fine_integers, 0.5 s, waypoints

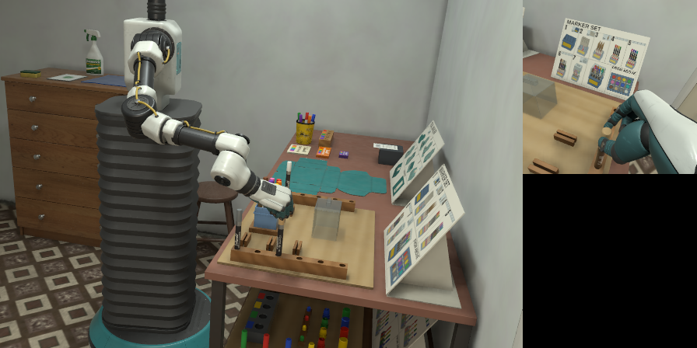R 463 -564 170, 24 44 -87, 97 -18 17, 4, tips 16 32 124, 16 59 126, 6 44 70, -10 40 61, -21 40 56. Base. Camera 411 -1879 731, -1 95 -32, 100 3 7
46262,-56438,17042,-21639,-18880,-7180,361,1563,3246,12407,1622,5853,12554,606,4362,6970,-983,4019,6125,-2073,3959,5565,0,0,0

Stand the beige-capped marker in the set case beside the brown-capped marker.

44980,-53601,22397,-20165,-20176,-6739,0,1658,4919,11885,1878,4232,11943,609,4368,6509,-975,4106,5670,-2112,4056,5237,1,2,-1
